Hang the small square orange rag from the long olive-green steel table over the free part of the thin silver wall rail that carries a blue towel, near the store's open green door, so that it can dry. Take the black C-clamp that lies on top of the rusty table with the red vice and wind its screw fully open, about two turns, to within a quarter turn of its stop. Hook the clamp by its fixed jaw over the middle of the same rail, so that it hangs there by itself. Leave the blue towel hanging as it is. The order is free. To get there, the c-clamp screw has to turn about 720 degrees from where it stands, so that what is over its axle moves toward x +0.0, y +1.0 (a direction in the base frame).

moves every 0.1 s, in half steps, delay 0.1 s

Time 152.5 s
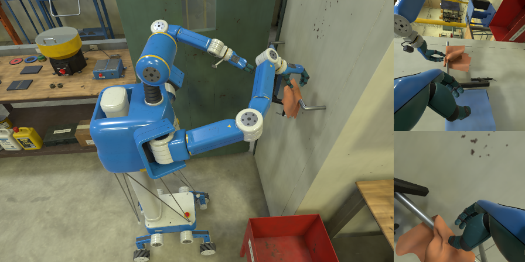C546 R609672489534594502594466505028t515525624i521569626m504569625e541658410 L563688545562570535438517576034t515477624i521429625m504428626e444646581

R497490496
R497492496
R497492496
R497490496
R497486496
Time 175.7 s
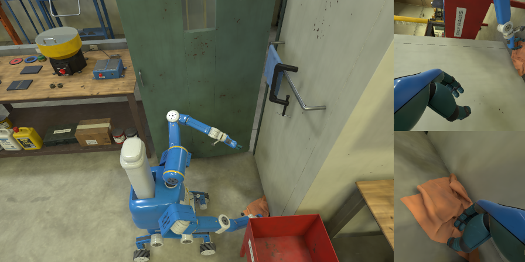C546 R601988459499600500584500555026t515521624i521562625m504563625e523890415 L563850545562570535438517576034t515477624i521429625m504428626e444809581

R496504499i500495500m500495500
Ri500495500m500495500
Ri500495500m500495500
Ri500495500m500495500
Ri500494500m500495500
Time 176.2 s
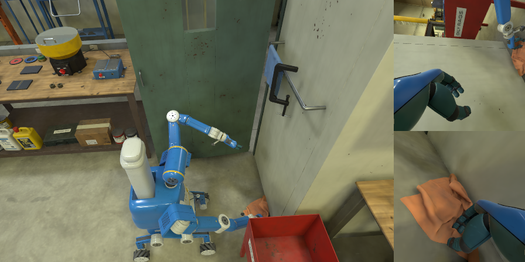C546 R601988459500600500584500555020t515520624i521555626m504555625e523890416 L563850545562570535438517576034t515477624i521429625m504428626e444809581

R495502497i500493499m500495500
R495504497t500501500i500492498m500495500
Rm500495500
Rt501516497i499492497m500497498
Rt502530492i498485493m501493495
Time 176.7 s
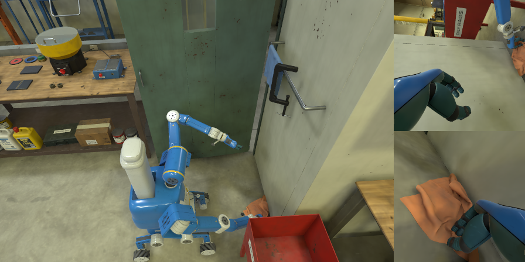C546 R601988459499600500584500554010t516522624i521546624m504547625e523890415 L563850545562570535438517576034t515477624i521429625m504428626e444809581

Rt503539486i497480489m501490494
Rt503533487i497482489m501491495
Rm500492496
Rt503533486m501491496
Rt503533486
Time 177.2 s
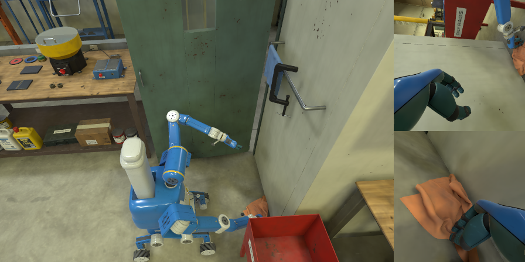C546 R601989459499600500584501555000t516531623i521544623m505544623e523891415 L563850545562570535438517576034t515477624i521429625m504428626e444809581

Rt503534486
hold
Re494500513
R505488503e509496482
R503478504e524486449
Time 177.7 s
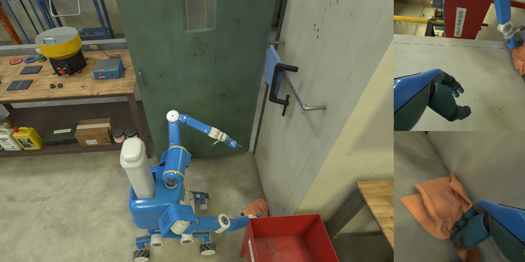C546 R601988459499600500584501555000t516532624i521545624m504544624e523890416 L563850545562570535438517576034t515477624i521429625m504428626e444809581

R492470501e541472416
R480460501t503534485e541460416
R468448513
R455432534
R449430547
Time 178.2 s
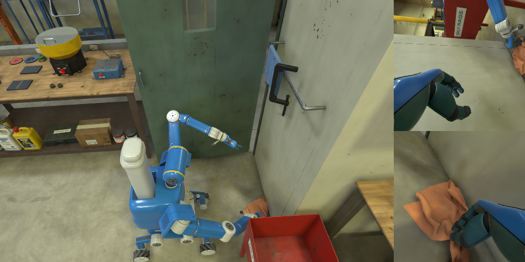C546 R598980461500600500584500555000t516532624i521545624m504544624e530884401 L563850545562570535438517576034t515477624i521429625m504428626e444809581

R455438544
R469458532
R484478515
hold
hold
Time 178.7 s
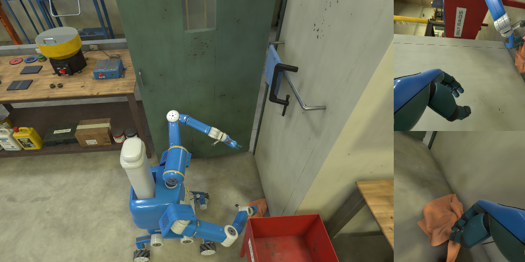C546 R590970468500600500584500554000t516532624i521545624m504544624e532880392 L563850545562570535438517576034t515477624i521429625m504428626e444809581

hold
hold
R500496500
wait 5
R500496500 L498494498
R500490500e503490504 L498490498e502494500
R500484500e503482504 L498482498e502488502
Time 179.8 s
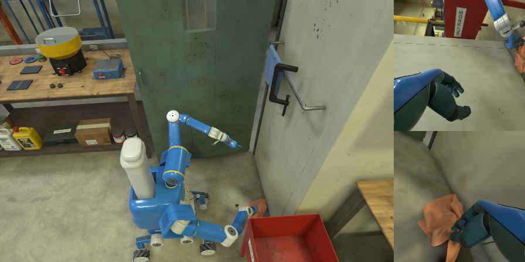C546 R590970468500600500584500554000t516532624i521546624m504544624e532880392 L563850545562570535438517576034t515477624i521429625m504428626e444809581

R500474500e501476504 L500474500e502478502
R498470500e498472502 L500468500e502472502
R498462500e498464502 L500460500e502464500
R498454500e500458502 L498454498e502458500
R500446500e500452500 L498446498e502454500
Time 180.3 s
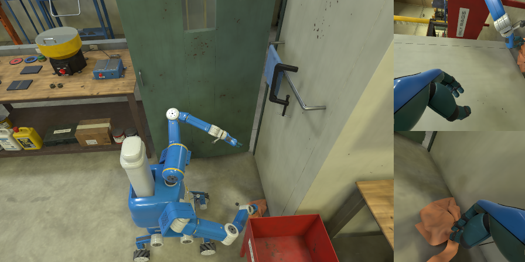C546 R590964469500600500584500554000t516532624i521546624m504544624e533874393 L563844545562570535438517576034t515477624i521429625m504428626e444804581

R500440498e502448498 L498440498e502452500
R500438498e503446495 L500436498e502450500
R500440500e502448498 L500440498e502452500
R500448500e500452500 L498448498e502454500
R500450500e500452502 L498450498e502454502
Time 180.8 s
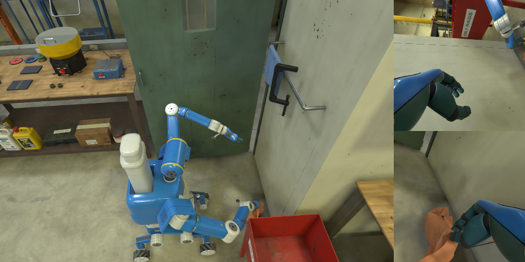C546 R590950469500600500584500554000t516532624i521546624m504544624e533860392 L563830545562570535438517576034t515477624i521429625m504428626e444790581

R498450498e500452502 L498450498e502454502
R500448498e500452502 L500448498e502452502
R500448498e500452500 L500448498e502452502
R500448500e500452500 L498448500e502452500
R498450500e500452502 L498448500e502454500
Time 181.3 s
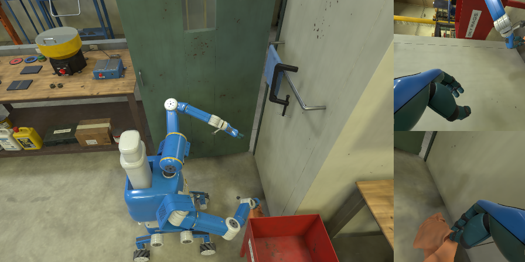C546 R590938469500600500584500554000t516532624i521546624m504544624e533849392 L563818545562570535438517576034t515477624i521429625m504428626e444779581

R500450500e500452502 L498450500e502454502
R500448498e500452502 L500448498e502454502
R500450500e500452502 L499448496e504454501
R498450498e500454502 L498450498e502454502
R498448500e500452502 L498448498e502452502
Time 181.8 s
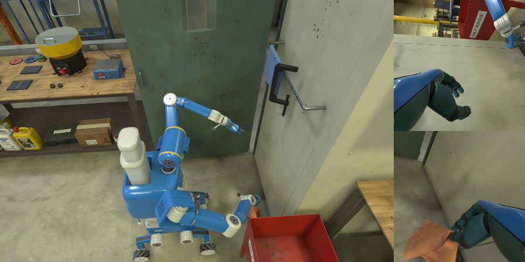C546 R590927469500600500584500554000t516532624i521546624m504544624e533837392 L563807545562570535438517576034t515477624i521429625m504428626e444768581

R500448500e500452502 L498448498e502452502
R500448500e500452502 L498448498e502452500
R500450498e500454502 L498452498e502454502
R498448498e500452500 L500448498e502452502
R500448498e500452502 L500448498e504452501
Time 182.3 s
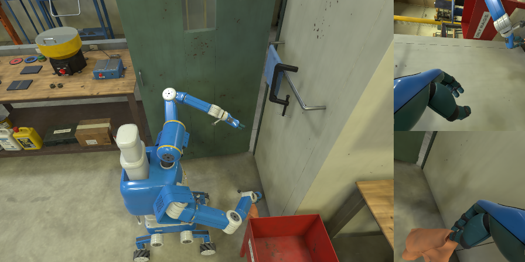C546 R590916469500600500584500554000t516532624i521546624m504544624e533826392 L563796545562570535438517576034t515477624i521429625m504428626e444756581

R500450500e500452502 L500450498e502452502
R500452500e501454504 L498450498e502456502
R498450500e500454502 L498448498e502456502
R498450498e500454500 L498448498e502454502
R498448498e500452500 L498448498e502454502
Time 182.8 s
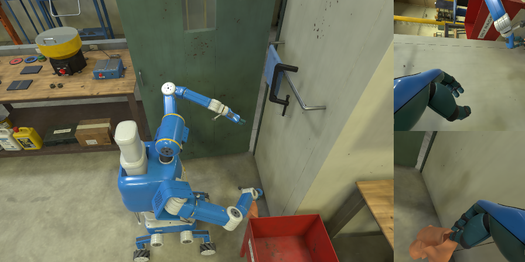C546 R590904469500600500584500554000t516532624i521546624m504544624e533815392 L563784545562570535438517576034t515477624i521429625m504428626e444745581

R500448498e500452502 L498448498e502454502
R500446500e500450502 L500446498e502452502
R500446500e500450502 L498448498e504452501
R498448500e500452502 L498450498e504452501
R498448498e500452502 L498448498e502452502
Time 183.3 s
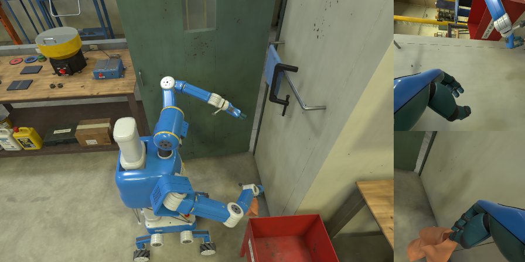C546 R590893469500600500584500554000t516532624i521546624m504544624e533803392 L563773545562570535438517576034t515477624i521429625m504428626e444734581

R498448498e500450502 L500446498e504450499
R500448498e500450502 L500446498e504452501
R500448498e500452502 L498448498e502452502
R500448498e500452502 L498448498e502452502
R498448500e500450502 L498448498e502452500
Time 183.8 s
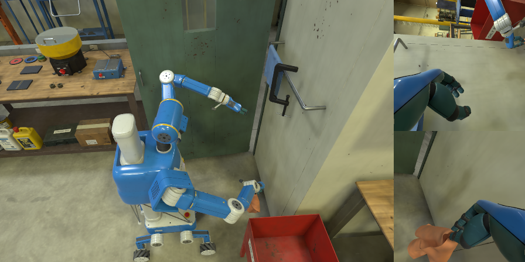C546 R590883469500600500584500554000t516532624i521546624m504544624e533794392 L563763545562570535438517576034t515477624i521429625m504428626e444724581

R498450500e500452502 L497450496e504454501
R500454500e499456504 L497454496e504456501
R500460498e497458507 L498460498e504456501
R500468498e497466507 L498468498e504464501
R498476498e499476504 L498474498e504474501
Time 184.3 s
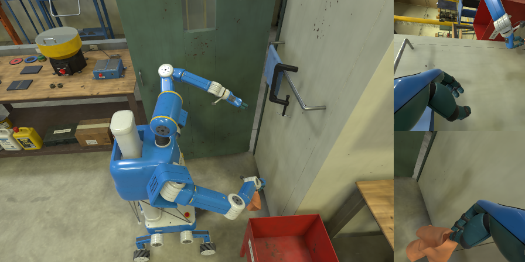C546 R590873469500600500584500554000t516532624i521546624m504544624e533783392 L563753545562570535438517576034t515477624i521429625m504428626e444713581

R498484500e498486502 L500484498e504488501
L500490498
hold
hold
R498494498
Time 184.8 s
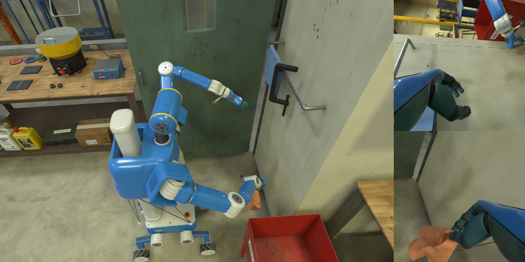C546 R590871469500600500584500555000t516532624i521546624m504544624e533780393 L563751545562570535438517576034t515477624i521429625m504428626e444709581

hold
hold
hold
hold
hold
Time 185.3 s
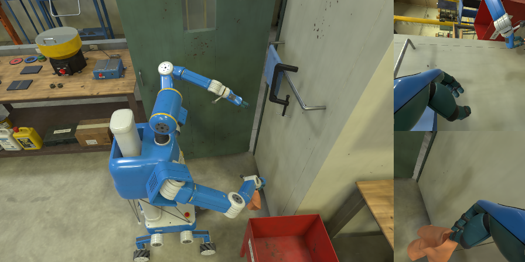C546 R590870469500600500584500554000t516532624i521546624m504544624e533780393 L563750545562570535438517576034t515477624i521429625m504428626e444709581

hold
hold
hold
hold
hold
hold
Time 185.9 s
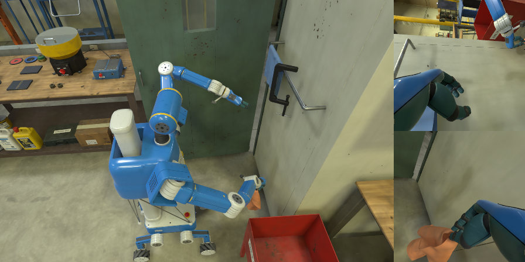C546 R590870469500600500584500554000t516532624i521546624m504544624e533780393 L563750545562570535438517576034t515477624i521429625m504428626e444709581

hold
hold
hold
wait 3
R500492498 L498492498
R500486498e500488502 L498484498e502492502
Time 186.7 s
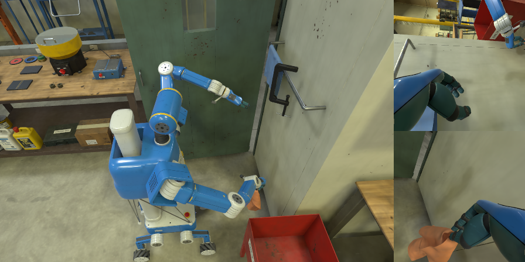C546 R590870469500600500584500554000t516532624i521546624m504544624e533780392 L563750545562570535438517576034t515477624i521429625m504428626e444709581

R500476498e501478504 L498474498e502480502
R498466500e499468504 L497466496e504470501
R498458500e499462504 L497460496e504462501
R498450498e500454502 L498450498e502456502
R498442498e502448500 L498442498e502452502
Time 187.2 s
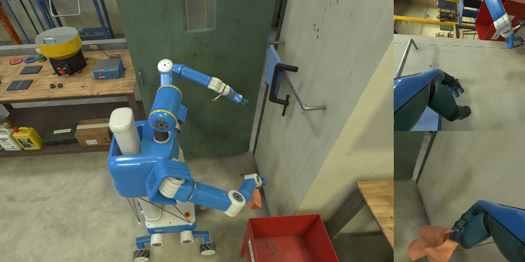C546 R590864469500600500584500554000t516532624i521546624m504544624e533772392 L563744545562570535438517576034t515477624i521429625m504428626e444702581

R498434498e503444495 L498434498e502450500
R500438498e502446498 L498438498e502452500
R500446498e500450502 L498446498e502452502
R500450498e500452502 L497448496e504452501
R498446500e500450502 L497448496e504452501
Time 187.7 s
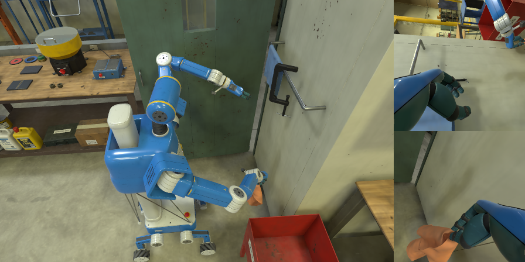C546 R590852469500600500584500554000t516532624i521546624m504544624e533762392 L563732545562570535438517576034t515477624i521429625m504428626e444692581

R498446498e500450500 L498446498e504452501
R498444498e500448502 L498444498e504452501
R498446498e500448502 L498444498e504450501
R500448498e501450504 L497448496e504450501
R500448498e500450502 L497446496e504452501
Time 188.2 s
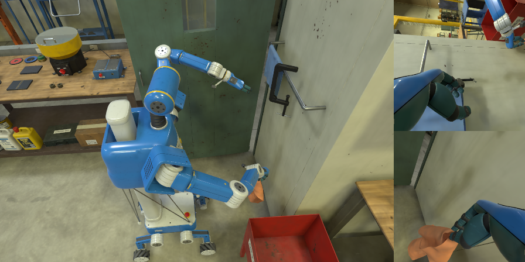C546 R590839469500600500584500554000t516532624i521546624m504544624e533748392 L563719545562570535438517576034t515477624i521429625m504428626e444678581

R498448498e500452502 L498450498e504452501
R498446498e500450502 L498446498e504452501
R498446498e500450502 L498446498e504452501
R500448498e501450504 L497446496e504452501
R500448498e500452502 L497448496e504454501
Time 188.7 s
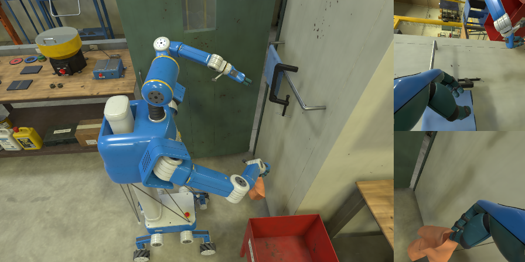C546 R590827469500600500584500554000t516532624i521546624m504544624e533736392 L563707545562570535438517576034t515477624i521429625m504428626e444666581

R498450498e501452504 L498450498e504454501
R498446498e500450502 L498446498e504452501
R498446498e500450502 L498446498e504450501
R498446498e500450502 L497446496e504452501
R498448498e500450502 L498448498e504452501
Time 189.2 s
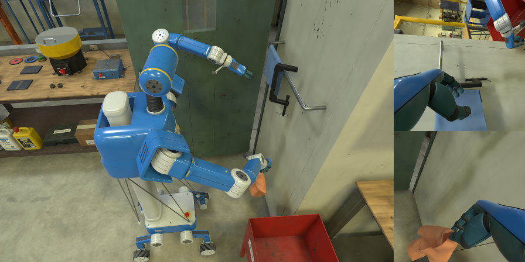C546 R590817469500600500584500554000t516532624i521546624m504544624e533727392 L563697545562570535438517576034t515477624i521429625m504428626e444657581

R500448498e500450502 L497448496e504452501
R500448498e501452504 L498448498e504454501
R498446498e500450502 L497446496e504454501
R498448498e500452502 L497446496e504454501
R498450498e501452504 L497450496e504454501
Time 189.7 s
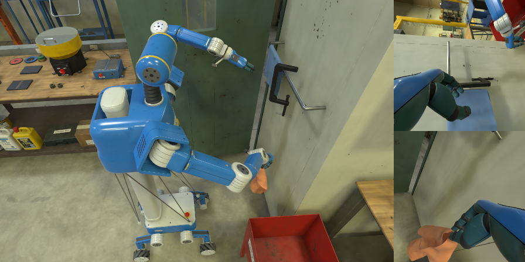C546 R590805469500600500584500554000t516532624i521546624m504544624e533715392 L563685545562570535438517576034t515477624i521429625m504428626e444646581

R498456498e499456506 L498456498e504454501
R498464498e497460509 L498464498e504458501
R498472498e497472509 L498472498e504468501
R498482498e499484506 L497482496e504484501
hold
